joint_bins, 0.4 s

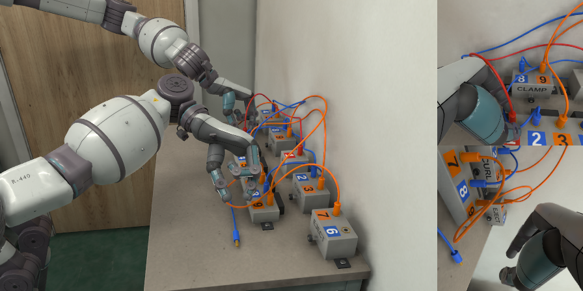R joints 44 44 -39 108 -16 -101 19, 675 -446 953, -10 -82 -56, 98 -17 7, 8, tips 21 38 153, 23 78 155, 9 54 93. L joints 83 30 -89 93 32 -54 105, 791 -54 895, 9 -47 -88, -96 -26 4, 10, tips 21 -36 153, 24 -79 155, 8 -54 92. Torso joints 524. Camera 537 -1015 1372, 16 87 -47, 98 -19 -2

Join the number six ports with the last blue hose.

125 130 127 128 128 135 129 17 128 128 128 128 128 128 128 128 128 146 141 128 148 149 109 115 18 128 127 128 128 128 128 128 128 128 128
